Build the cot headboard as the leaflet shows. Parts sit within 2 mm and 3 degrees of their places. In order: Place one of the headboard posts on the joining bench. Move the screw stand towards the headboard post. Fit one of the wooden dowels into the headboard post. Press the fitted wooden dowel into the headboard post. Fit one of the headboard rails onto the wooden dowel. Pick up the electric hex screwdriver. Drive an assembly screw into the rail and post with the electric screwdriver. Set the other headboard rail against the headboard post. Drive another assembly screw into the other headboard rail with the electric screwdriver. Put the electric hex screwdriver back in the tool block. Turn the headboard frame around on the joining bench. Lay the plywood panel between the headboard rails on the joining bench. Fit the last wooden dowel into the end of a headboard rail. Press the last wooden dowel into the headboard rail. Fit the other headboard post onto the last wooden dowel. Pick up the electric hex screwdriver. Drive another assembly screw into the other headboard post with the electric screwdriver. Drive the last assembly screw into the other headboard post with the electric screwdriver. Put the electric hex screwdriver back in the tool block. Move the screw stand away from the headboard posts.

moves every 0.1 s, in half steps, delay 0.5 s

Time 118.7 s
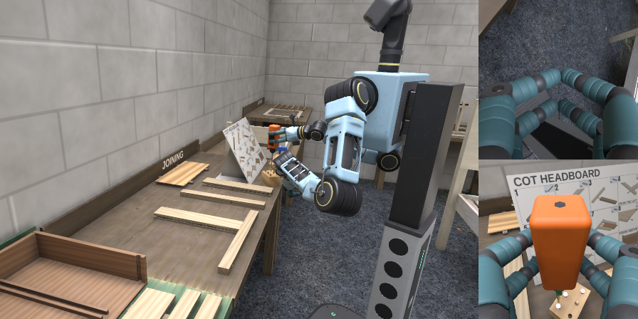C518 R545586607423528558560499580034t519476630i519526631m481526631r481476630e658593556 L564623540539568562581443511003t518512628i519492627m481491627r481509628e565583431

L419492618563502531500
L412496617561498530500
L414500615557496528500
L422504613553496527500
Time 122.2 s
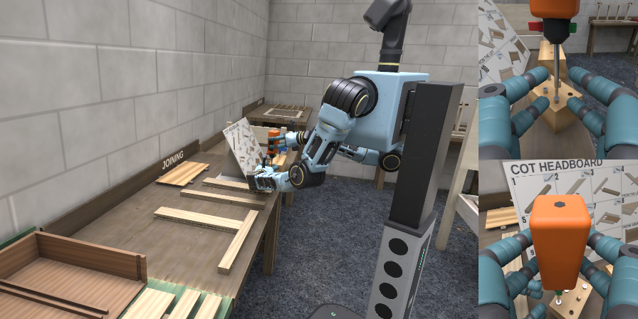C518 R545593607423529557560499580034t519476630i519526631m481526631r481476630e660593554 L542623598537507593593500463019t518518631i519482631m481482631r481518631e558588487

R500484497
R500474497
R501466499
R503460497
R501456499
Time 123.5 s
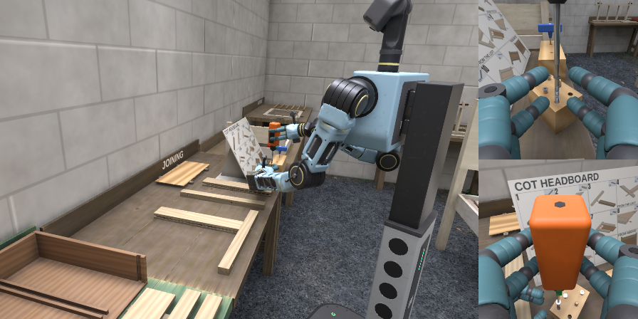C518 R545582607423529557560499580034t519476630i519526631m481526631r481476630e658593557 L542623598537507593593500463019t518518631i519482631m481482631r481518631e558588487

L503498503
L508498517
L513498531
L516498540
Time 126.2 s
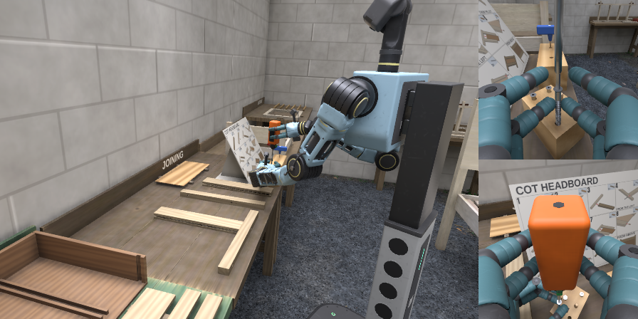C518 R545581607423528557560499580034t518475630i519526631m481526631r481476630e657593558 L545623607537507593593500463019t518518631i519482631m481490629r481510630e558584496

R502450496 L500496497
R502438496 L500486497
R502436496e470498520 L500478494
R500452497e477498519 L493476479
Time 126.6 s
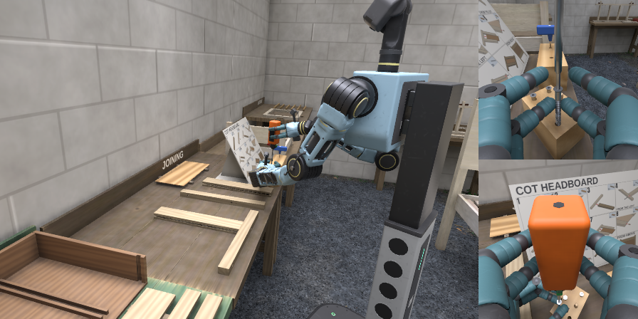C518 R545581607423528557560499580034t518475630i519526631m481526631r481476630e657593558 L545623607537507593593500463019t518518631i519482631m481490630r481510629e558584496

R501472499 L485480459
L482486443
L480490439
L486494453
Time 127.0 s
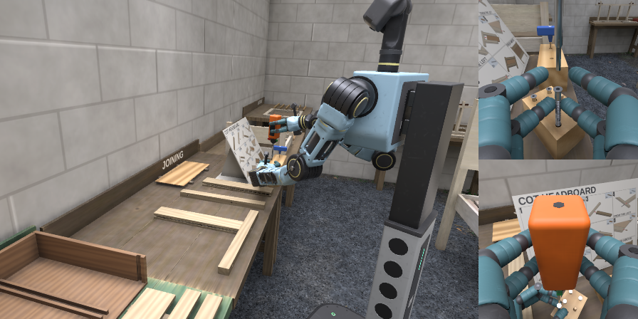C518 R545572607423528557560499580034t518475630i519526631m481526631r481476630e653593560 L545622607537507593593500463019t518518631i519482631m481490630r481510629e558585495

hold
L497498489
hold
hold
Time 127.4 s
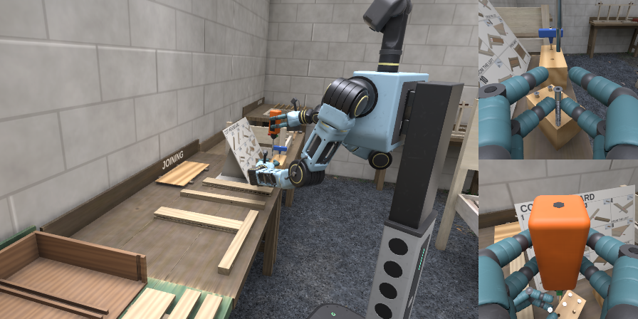C518 R545569607423528557560499580034t518475630i519526631m481526631r481476630e652592561 L542619600536508593593500463019t518518631i519482631m481490630r481510629e558588486

hold
R503504480512486489500 L483488453501510521500
R505514465523472478500 L467480410502518542500
R506520451535460470500 L455472374503526558500
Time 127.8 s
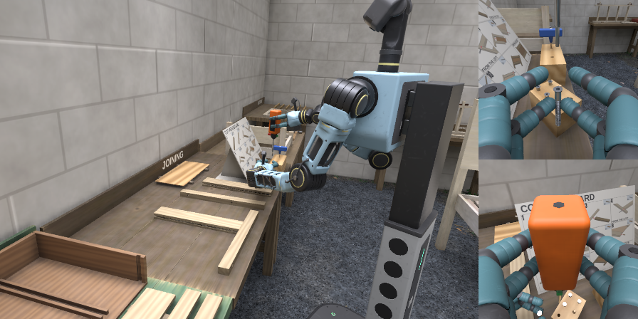C518 R545569607423528557560499580034t518475630i519526631m481526631r481476630e652592561 L541619597537507593593500463019t518518631i519482631m481490630r481510629e558589484

R507526446538456467500 L454470362503530564500
R510528444539454468500 L456470355501532565500
R517532442539452468500e550472573 L458472355500534566500
R523538440539450471500e556466574 L467478355495536568500
R531542437539448471500e562460571 L474484356491536569500
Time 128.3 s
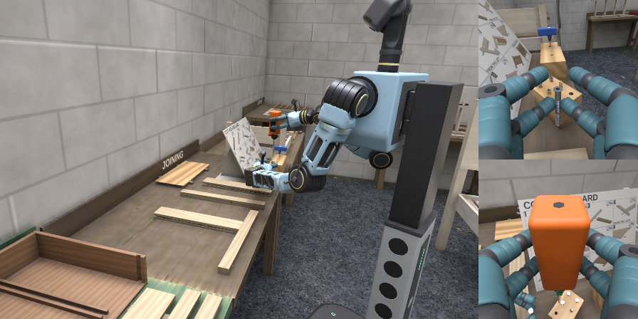C518 R545570604420530553552489585034t518475630i519526631m481526631r481476630e656592566 L537618589540512591590513458019t518518631i519482631m481490630r481510629e555590474

R537548434539448474500t501538480m500445452e565454565 L485494360484536567500
R544552430539446477500 L496502366478536567500
R550556425537444481500 L509514373470536564500
R556560422537444484500 L520524379466534563500
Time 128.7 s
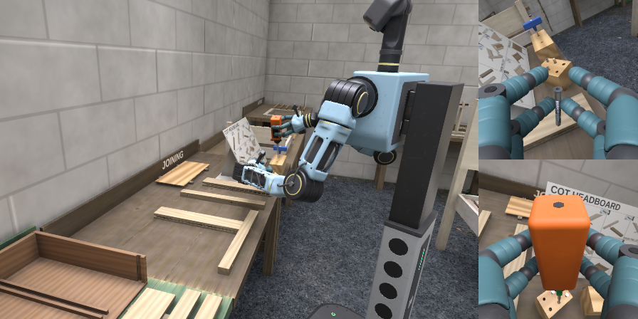C518 R547575594414534539525463589034t518475630i519526631m481526631r481475630e664588577 L530613565547528583572543445019t518518631i519482631m481490630r481510629e548587456

R560566418537442487500 L527532383460532560500
R566568413536442488500 L530536386457532560500
R570572408536442491500 L533540386455532557500
R572574404536440494500 L534546388452532554500
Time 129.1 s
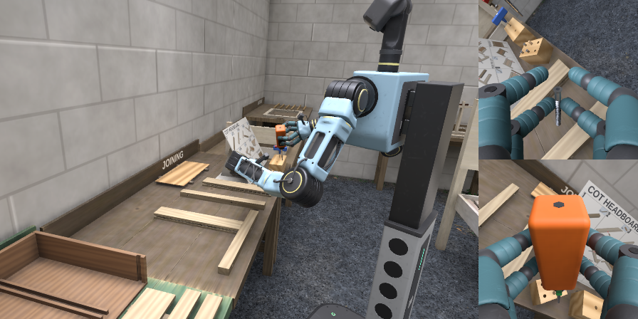C518 R551582585411539524497444583034t519475630i519526631m481526631r481475630e672583584 L527613546547550573545558432019t518518631i519482631m481490630r481510629e544581442

R570576400535440497500 L534550388449532554500
R572576396533442499500 L533554389448530552500
R569576393531442501500 L530560395449528548500
R568574389531444504500 L524566406454526544500
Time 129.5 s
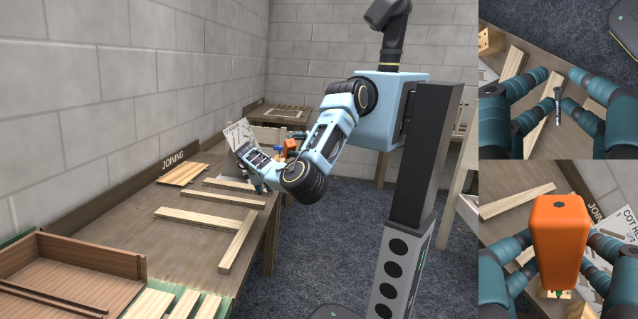C518 R560592571410544504469430564034t519475630i519526631m481526631r481475630e683574590 L530619526536578552511552415019t518518631i519482631m481490630r481510629e541570428

R564574387530444505500 L510578432467518532500
R560572383530444508500e480516499 L498582463
R554570380528446509500e470524498 L493562484491506508500
R548568377527446511500e461532493
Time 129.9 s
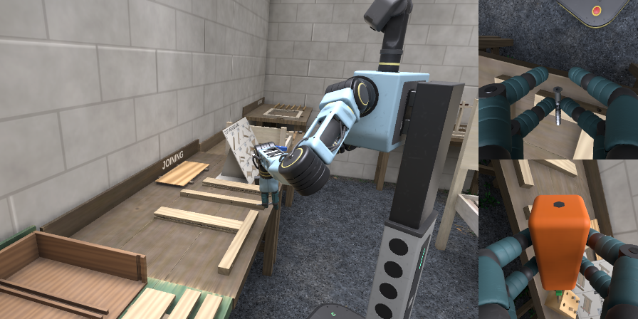C518 R571605555413547484451421536034t519475630i519526631m481526631r481475630e689568593 L535627508516596523484526405019t518518631i519482631m481490630r481510629e539561420

R544564372525446509500 L499512499
R540562371525448512500t500537481 L501504499
R533558369525448512500
R527554366524448513500
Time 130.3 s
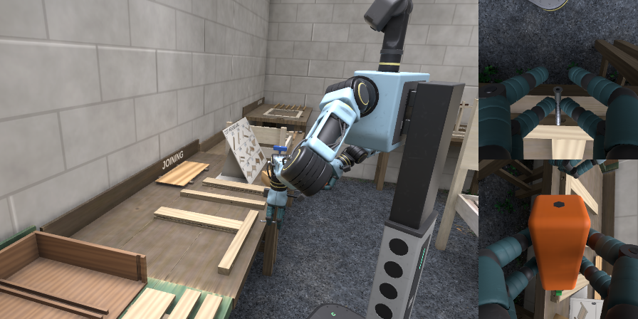C518 R582618535420549465447415502034t519475630i519526631m481526631r481475630e688570592 L536641495498600502470501405019t518518631i519482631m481490630r481510629e541564421

R520550365522450512500
R515548365521450513500
R509546364521450513500
R508542371521454513500
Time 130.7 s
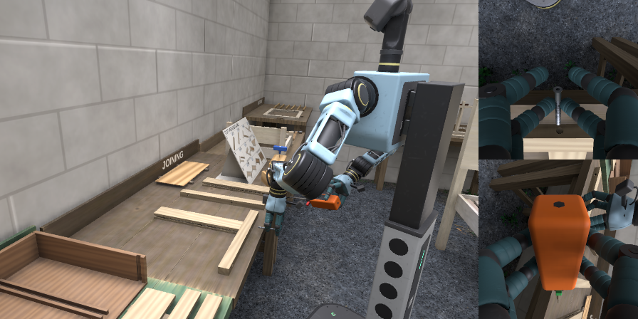C518 R588628517428550452454414479034t519475630i519526631m481526631r481475630e682575590 L536644495497600501469500405019t518518631i519482631m481490630r481510629e541565421

R505528407515466510500
hold
R503504480
hold
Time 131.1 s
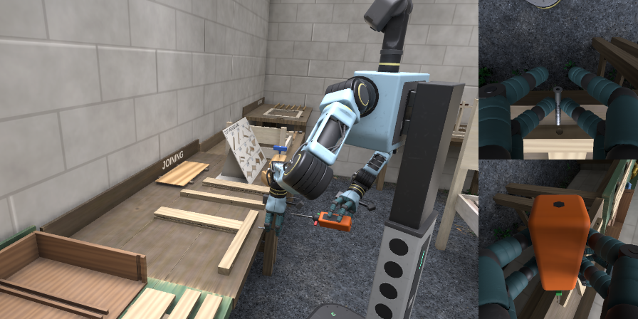C518 R592637495439552440469415458034t519475630i519526631m481526631r481475630e670583584 L536644494497600501469500405019t518518631i519482631m481490630r481510629e541565421

R503498497500498500500
R501498499
hold
hold
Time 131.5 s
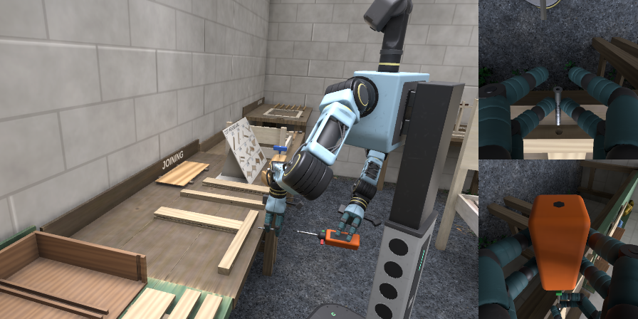C518 R592643478449555434484418445034t519475630i519526631m481526631r481475630e657588578 L536644494497600501469500405019t518518631i519482631m481490630r481510629e541565422

hold
hold
R503500503 L503500503
hold
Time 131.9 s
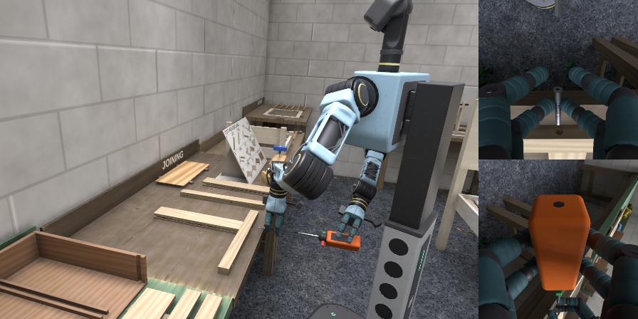C518 R593643478450555433485418445034t519475630i519526631m481526631r481475630e656588578 L536644494497600501469500405019t518518631i519482631m481490630r481510629e541565421

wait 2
L494502503
L486504505
L479506507
L477506508500500503500
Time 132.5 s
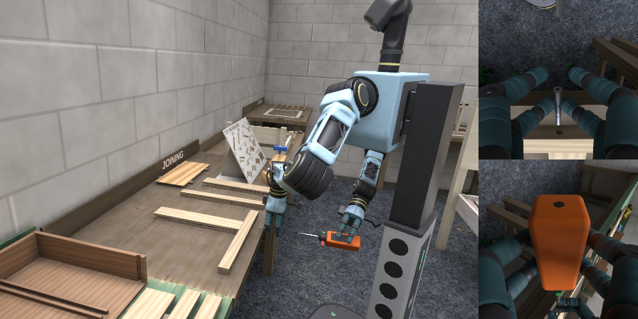C518 R593643478450555433485418445034t519475630i519526631m481526631r481475630e656588578 L536644495497600501469500405019t518518631i519482631m481490630r481510629e542565422

L484504507
hold
hold
hold
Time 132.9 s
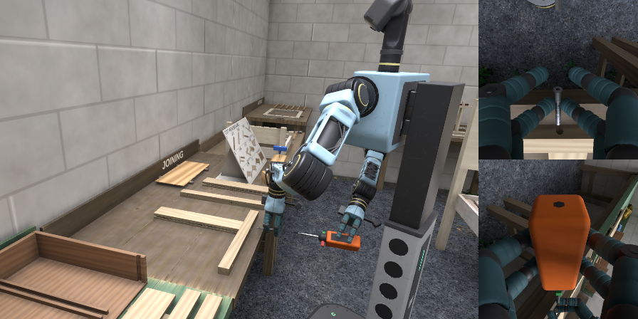C518 R593643478450555433485418445034t519475630i519526631m481526631r481475630e656588578 L535644495497600501469500405019t518518631i519482631m481490630r481510629e541565422

hold
L494500500
L490502498
L489502500
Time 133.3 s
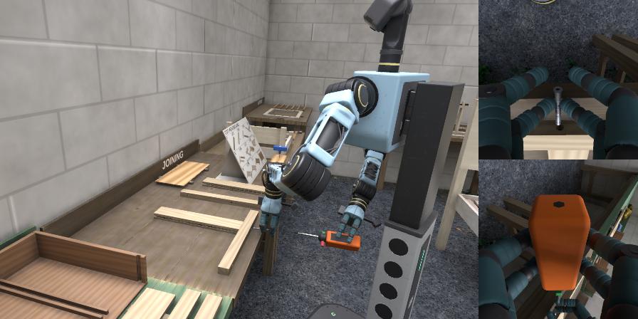C518 R593643478450555433484418445034t519475630i519526631m481526631r481475630e656588578 L532645496496600501469500405019t518518631i519482631m481490630r481510629e541566423

L490500501
L491500503
L494498503
L494498503
L494498503
L493498504
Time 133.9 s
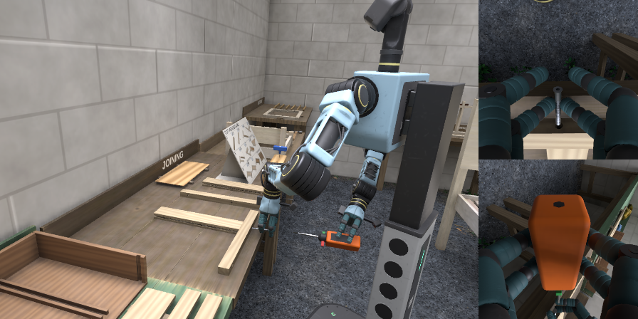C518 R593643478450555433485418445034t519475630i519526631m481526631r481475630e656588578 L530646496496600501469500405019t518518631i519482631m481490630r481510629e541566423

L490500504
L490500504
L487498504
L487498504
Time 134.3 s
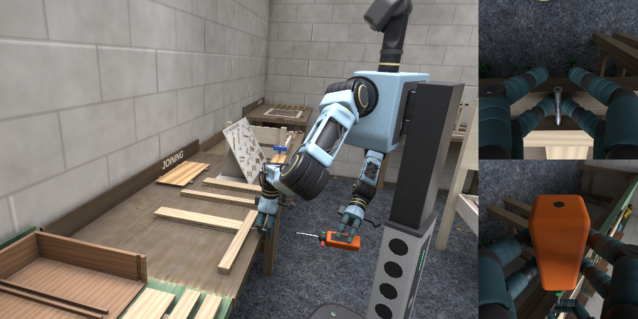C518 R593643478450555433485418445034t519475630i519526631m481526631r481475630e656588578 L529646496496600501469500405019t518518631i519482631m481490630r481510629e540566424

L489498505
L490498504
hold
hold
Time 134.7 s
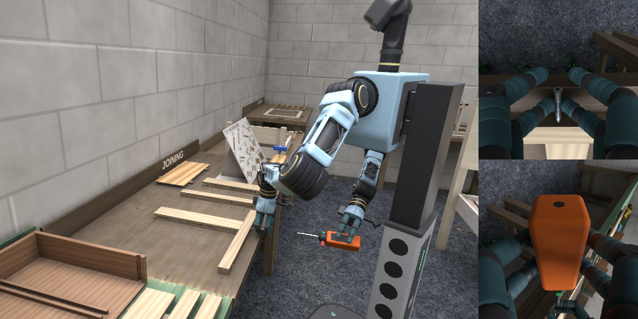C518 R593643478450555433485418445034t519475630i519526631m481526631r481475630e656588578 L527646497496600501469500405019t518518631i519482631m481490630r481510629e540566425

hold
hold
Lt500499500m500497501r500504502
Lt500494498i500508498m500505499r500497500
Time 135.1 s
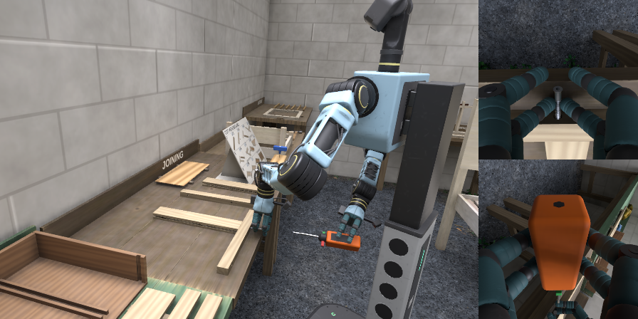C518 R593643478450555433485418445034t519475630i519526631m481526631r481475630e656588578 L525646497496600501469500405019t518518631i519482631m481490630r481510629e539567425

Lt500488495i500517493m500515493r500487494
Lt500499500i500502500m500496501r500504501
Lm500493502r500506502
Lm500492502r500507502
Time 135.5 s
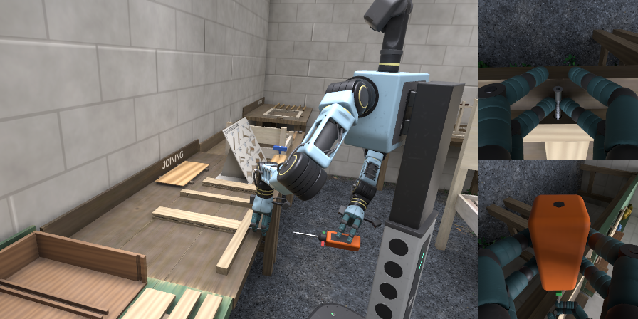C518 R593643478450555433485418445034t519475630i519526631m481526631r481475630e656588578 L525646497496600501469500405019t518518631i519482631m481490630r481510629e539567425

Lt500502501m500495501r500504501
Li500498501m500499500r500501500
hold
R490502504 L504484502t500512500i500487501m500489500r500511500
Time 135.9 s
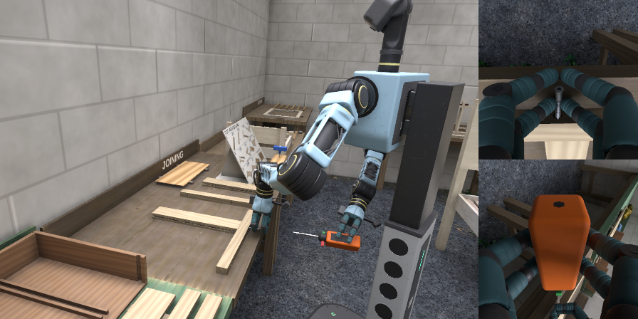C518 R593643478450555433484418445034t519475630i519526631m481526631r481475630e656588578 L524646497496600501469500405004t518511629i519491628m481490630r481511630e539567425

R471508511 L504458502t500524500i500475500m500477500r500523500
R453514517 L507432502499498496500t500531500i500468500m500469500r500531500
R443518521 L513412502499496493500
R440516521 L516420502497496491500m500485499
R441514523 L514446500
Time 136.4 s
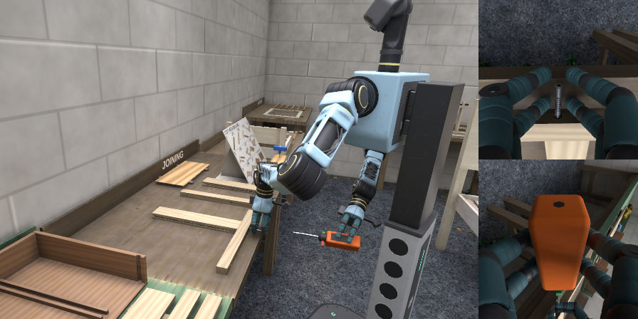C518 R593643478450555433484418445034t519475630i519526631m481526631r481475630e656588578 L524646497496600501469500405014t518515631i519485631m481484631r481516631e539567425

R444510520
R446504518
R447500517
R447498517
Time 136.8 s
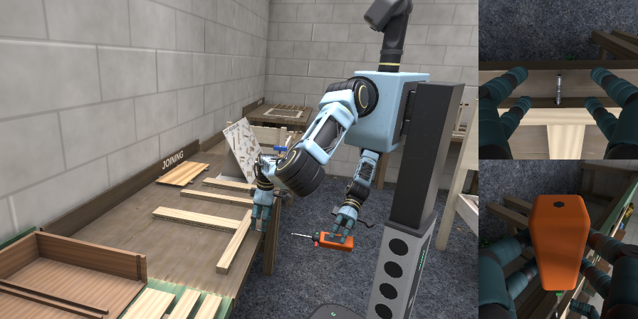C518 R586645480450555433485418445034t519475630i519526631m481526631r481475630e650588578 L525637498497600501470500405070t518544631i519458632m481458632r481542632e537563424

R459498515
R474498511
hold
L503498500
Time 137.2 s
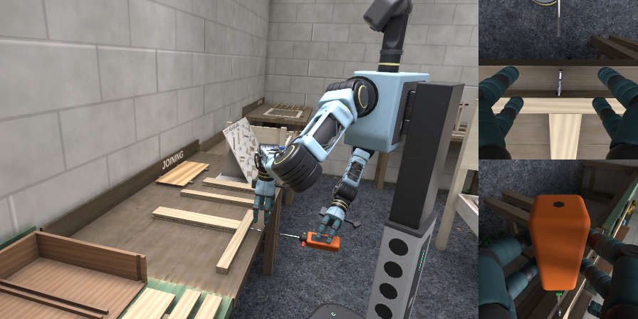C518 R577648483450555433484418445034t519475630i519526631m481526631r481475630e642586579 L527630498500600500471500404079t518548631i519452631m481452631r481548631e535561423

hold
hold
L462500509
L422504519
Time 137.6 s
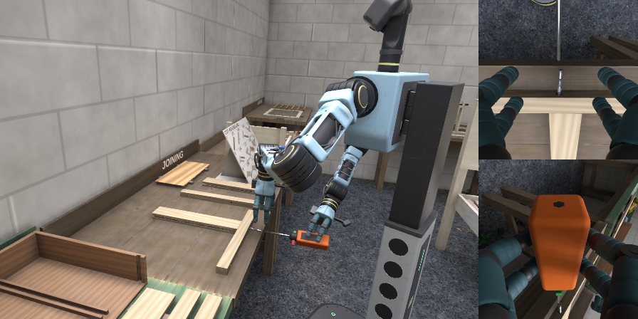C518 R569648485450555433484418445034t519475630i519526631m481526631r481475630e634584580 L527630498500600500471500404080t518548631i519452631m481452631r481548631e535561423

L390504527
L379506529
L376504529500498503500
L376504529
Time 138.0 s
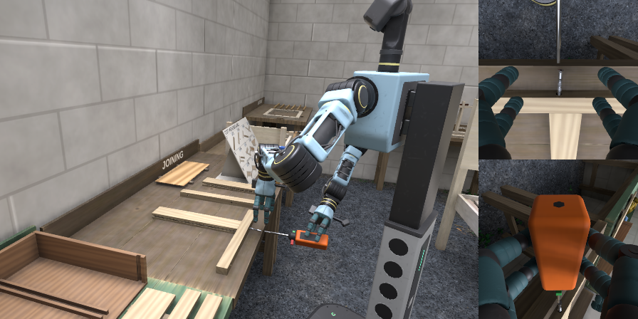C518 R569648486450555433485418445034t519475630i519526631m481526631r481475630e634584580 L525630498500600500471500404080t518548631i519452631m481452631r481548631e535561424

L379506529
L385512527
L407530522
L435548515
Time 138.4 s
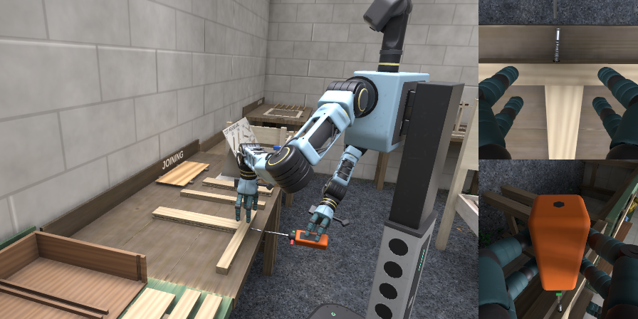C518 R568648486450555433484418445034t519475630i519526631m481526631r481475630e634584580 L509631502501600500471500404080t518548631i519452631m481452631r481548631e532564429

L464562509
L484566504
L497550500
hold
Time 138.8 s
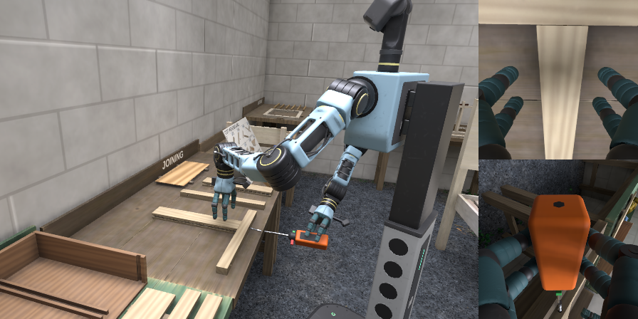C518 R568648486450555433484418445034t519475630i519526631m481526631r481475630e635584580 L488634507500600500472500404080t518548631i519452631m481452631r481548631e527568442

hold
L503502500
hold
hold
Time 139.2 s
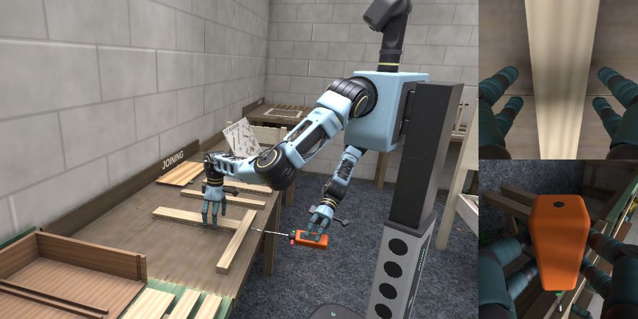C518 R569648486450555433484418445034t519475630i519526631m481526631r481475630e635584579 L483643508500600500472500404080t518548631i519452631m481452631r481548631e527570447

Lt500488500i500512500m500512500r500488500
hold
Lt500488500i500512500m500512500r500488500
Lt500498500r500494500
Lt500488498i500518497m500518497r500482497
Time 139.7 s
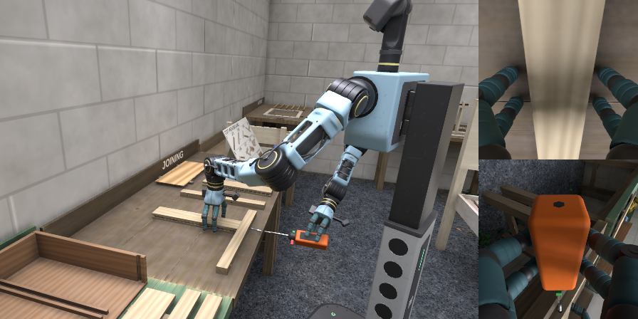C518 R569648486450555433484418445034t519475630i519526631m481526631r481475630e635584580 L483645508500600500472500404080t518548631i519452631m481452631r481548631e527571448

Lt500471492i500542485m500543485r500457485
Lt500456481i500559465m500559465r500441464
Lt500457480i500559463m500559463r500441462
Lt500458481r500442463
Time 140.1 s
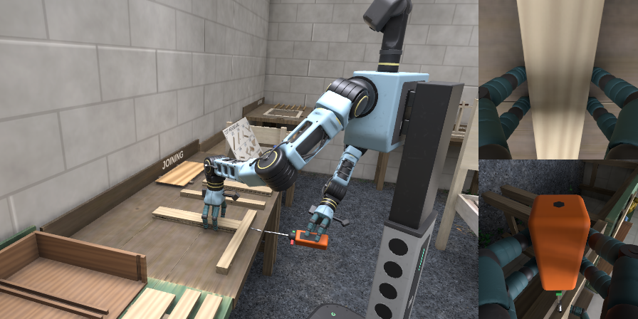C518 R568648485450555433484418445034t519475630i519526631m481526631r481475630e635584580 L483645508499600500472500404058t518537631i519463631m481463631r481537631e527571448

Li500559462m500559462
hold
hold
hold
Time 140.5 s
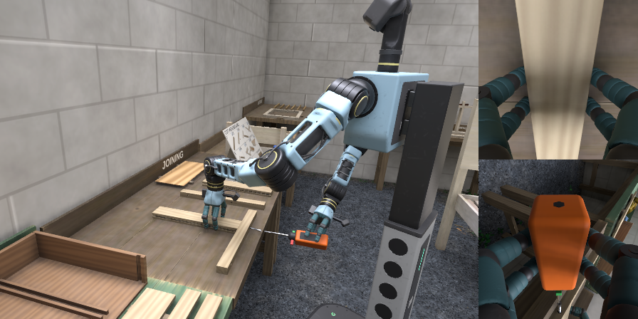C518 R568648486450555433484418445034t519475630i519526631m481526631r481475630e635584580 L483646508499600500472500404052t518534630i519465631m481465631r481534631e527571448

hold
L503494500
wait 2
Rt500537482i500446452m500446451r500553456 L503494500
R499498501
R489498503
R483500505
R483500505
R486498505
R487496504
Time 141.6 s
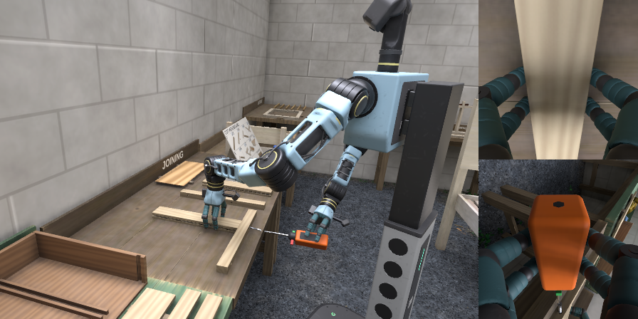C518 R568648486450555433484418445034t519475630i519526630m481525630r481475630e635584580 L483645508499600500472500404052t518533630i519465631m481465631r481533631e527571448

R487496507
R487494507
R487494507
R487492507
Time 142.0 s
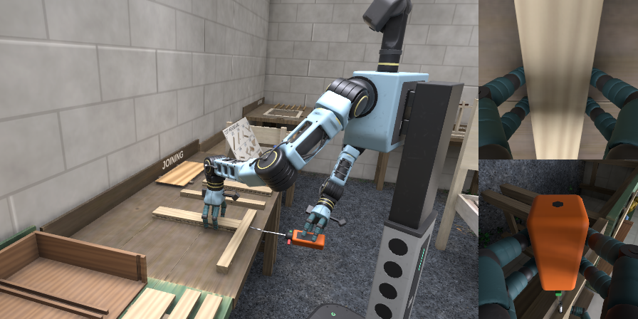C518 R565648486450555433484418445034t519475630i519525630m481525630r481475630e632583579 L483645508499600500472500404052t518533630i519465631m481465631r481533631e527571448

R487492507
R491494503
R496496501t499538481i500446454m500447452
R499496501
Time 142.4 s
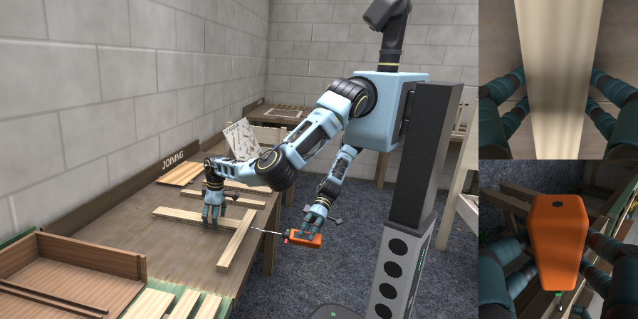C518 R563647487450555433484418445034t519475630i519525630m481525630r481475630e629582580 L483645508499600500472500404052t518533630i519465631m481465631r481533631e527571448

R500498503
R500498503
R500500503 L504496499
R500498503
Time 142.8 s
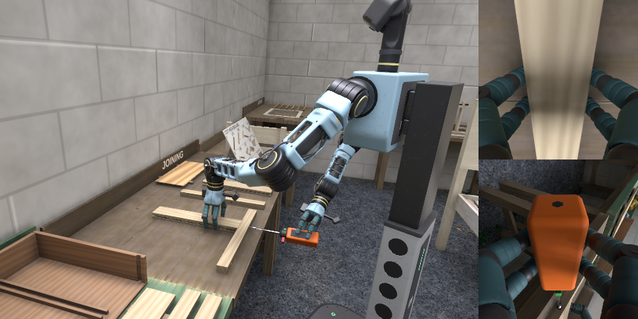C518 R561647488450555433484418445034t519475630i519525630m481525630r481475630e628581580 L483645508499600500472500404052t518533630i519465631m481465631r481533631e527571448

L507496499
R499498501 L509494497
R497498503 L510496499
R494498503 L511496497
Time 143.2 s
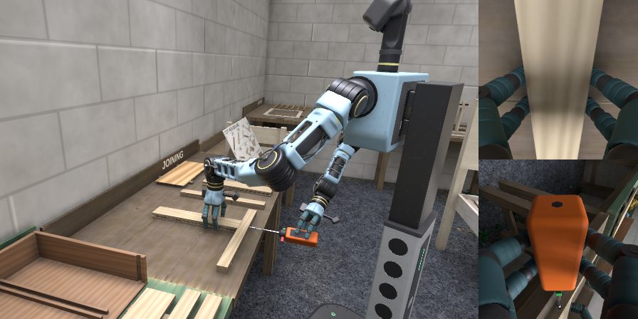C518 R560647488450555433485418445034t518475630i519525630m481525630r481475630e627581580 L483645508499600500472500404052t518533630i519465631m481465631r481533631e527571448

R493498504
hold
R493496504
R493496504
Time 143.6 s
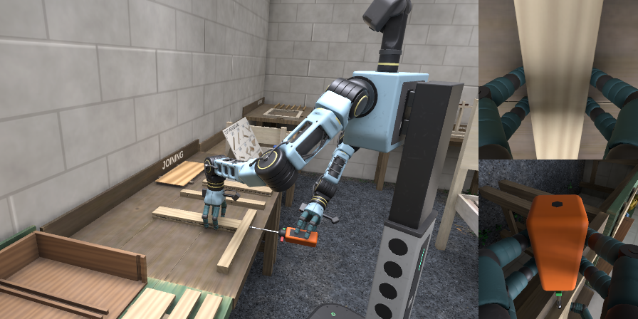C518 R560647488450555433485418445034t518475630i519525630m481525630r481475630e627581580 L483645508499600500472500404052t518533630i519465631m481465631r481533631e528571447

R491496503 L513498499500502497500
hold
R491498503
hold
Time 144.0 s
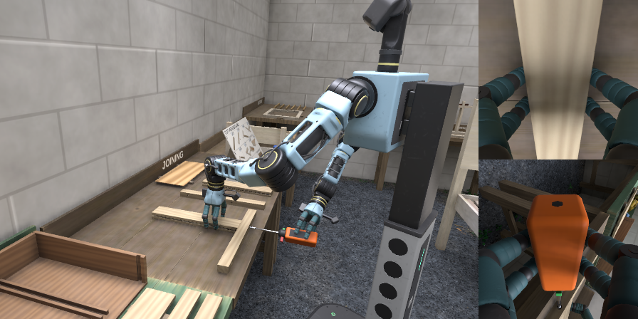C518 R560647488450555433484418444034t518475630i519525630m481525630r481475630e627580580 L483645507498600500472500404052t518533630i519465631m481465631r481533631e528571447

R493498504
R493496504
hold
hold
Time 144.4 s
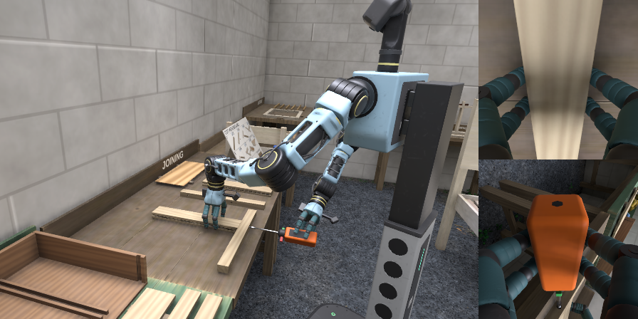C518 R559647488450555433484419444034t518475630i519525630m481525630r481475630e626580580 L483645507499600500472500404052t518533630i519465631m481465631r481533631e528571447

Lt500460483
hold
hold
R494498503
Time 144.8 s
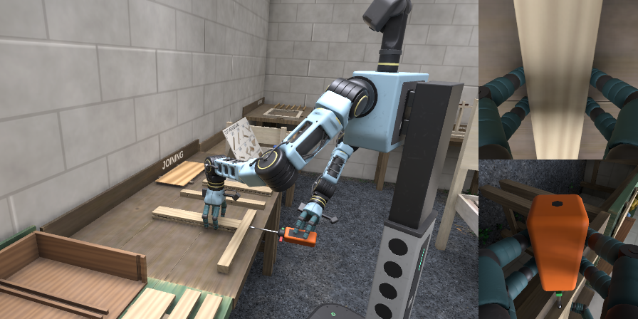C518 R559647488450555433484419444034t518475630i519525630m481525630r481475630e626580580 L483645507499600500472499404052t518533630i519465631m481465631r481533631e528571447

R490498504
hold
R490496504
hold
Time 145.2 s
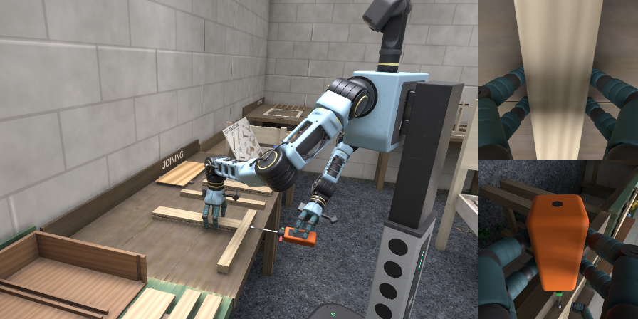C518 R559647489450556433484419444034t518475630i519525630m481525630r481475630e626580580 L483645507499600500472499404052t518533630i519465631m481465631r481533631e528571447

R491496505
hold
R491496505
hold
